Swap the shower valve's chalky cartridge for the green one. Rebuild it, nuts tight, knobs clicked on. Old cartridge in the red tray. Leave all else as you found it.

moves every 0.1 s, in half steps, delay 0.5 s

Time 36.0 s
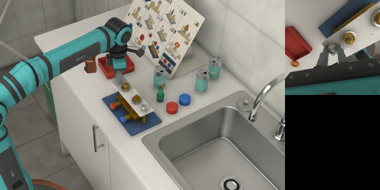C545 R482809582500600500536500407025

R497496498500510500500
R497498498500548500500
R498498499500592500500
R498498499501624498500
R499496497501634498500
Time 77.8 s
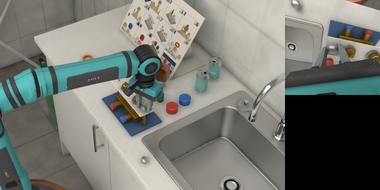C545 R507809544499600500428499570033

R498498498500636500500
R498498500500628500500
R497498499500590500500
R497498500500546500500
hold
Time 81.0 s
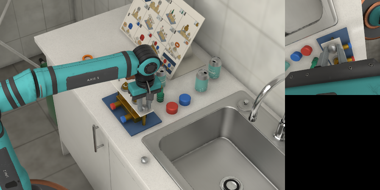C545 R507809544500600500419500441024

R500498498500454500510
R500498500500488500509
hold
hold
R496496499500508500500
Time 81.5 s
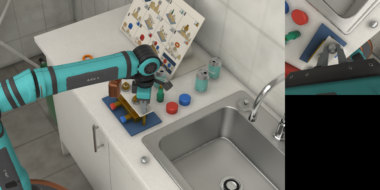C545 R507809544500600500508500400024

R496496497500548500500
R498498498500592500500
R498498498500626500500
R498498500500634500500
R498498500500636500500
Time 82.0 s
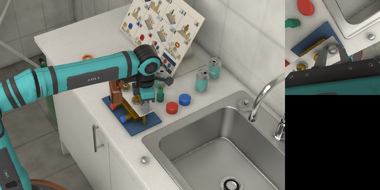C545 R507809544500600500519500402033

R497498499500636500500
R499498498502638499500
R498498499501638498500
R498498499501636498500
R498498499500636500500
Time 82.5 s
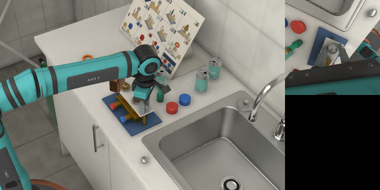C545 R507809543499600500447500415033

R498498500500636500500
R498498498500636500500
R497498499500636500500
R497498499500636500500
R497496500500636500500
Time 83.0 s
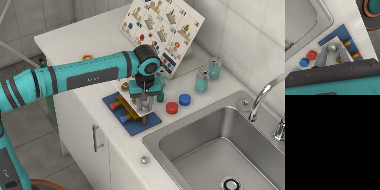C545 R507809544500600500400500504033

R498498499498636499500
R498498499498636499500
R498498500498636500500
R498498500500636500500
R498498499500636500500
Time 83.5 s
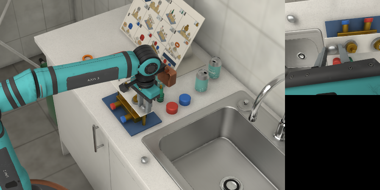C545 R507809544499600501453499588033

R499498498500636500500
R499498498500636500500
R498498499500638500500
R498498499500638500500
R498496499499636502500
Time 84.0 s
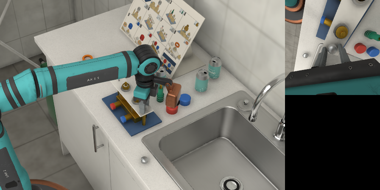C545 R507809544500600500553500585033

R498498500500636502500
R498498500500636502500
R497498499500628500500
R497498499500590500500
R499498499
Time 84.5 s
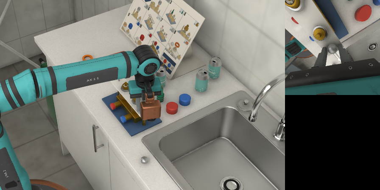C545 R507809543500600500600500496033

hold
R498498499500500500467
hold
hold
hold
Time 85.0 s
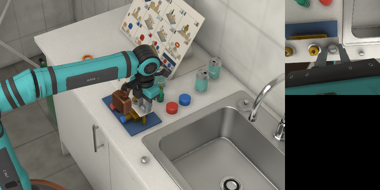C545 R507809543500600500559500419033

hold
hold
R498498499500454500500
R498496499500406500500
R498496499500370500500
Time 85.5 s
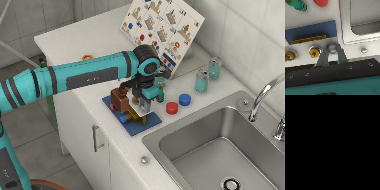C545 R507809544500600500557500418025

R499496499500364500500
R499496498500364500500
R499496498500364500500
R498496498500364500500
R498496498500364500500
R498496499500364500500
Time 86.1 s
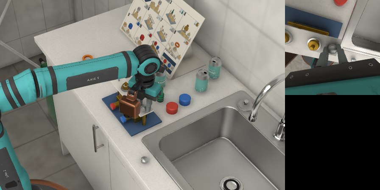C545 R507809544500600500595500469025

R498496499500364500500
R499496499501364499500
R499496498502364499500
R499496498500364500500
R500496498500362500500
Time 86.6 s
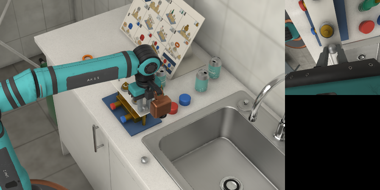C545 R507809544500600500574500567025

R500496498500362500500
R500496500500364500500
R498496499500364500500
R498496499501364498500
R499496499501364499500
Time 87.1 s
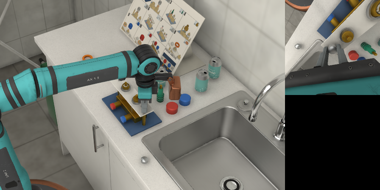C545 R507809544500600500479500598025

R499494498500364500500
R500494500500364500500
R498494500500364500500
R498494500500364500500
R498494499500364500500
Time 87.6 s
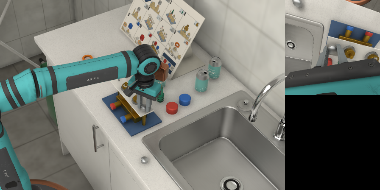C545 R507809543500600500405500531025

R498494499500362500500
R499496499500362500500
R499498498500364500500
R499498498500372500500
R498496500498410500500
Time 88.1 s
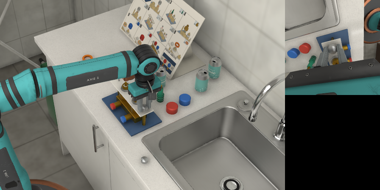C545 R507808544500600500426500433025

R498494500
hold
hold
hold
R498484500
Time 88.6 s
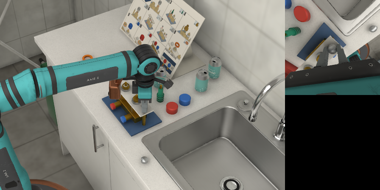C545 R507808543500600501514501401025

R495472493500502500500
R485466462500518500500
R473478426500536500500
R461510394502552500500
R457546383500560500500
R458582389500562500500
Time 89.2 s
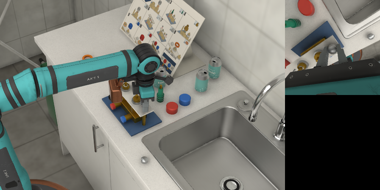C545 R507807544500600500519500402025

R464600402498562500500
R474604432498554498500
R482596457498546501500
R491574482498528501500
R495552494500514500500
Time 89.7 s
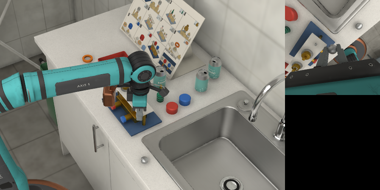C545 R501808526500600501487501401025

R499530498
R497518499
R497508499
R498504501500500500513
hold
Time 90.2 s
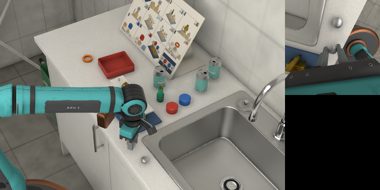C545 R497829514500600500454500411025

hold
hold
hold
hold
R497478499
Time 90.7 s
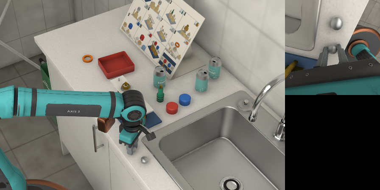C545 R496832514500600500453500412038

R497454499500502500534
R498416505500510500500
R499392514500518500500
R498376538500526500500
R497374562500530500500
R496388593500532500500
R494408615500534500500
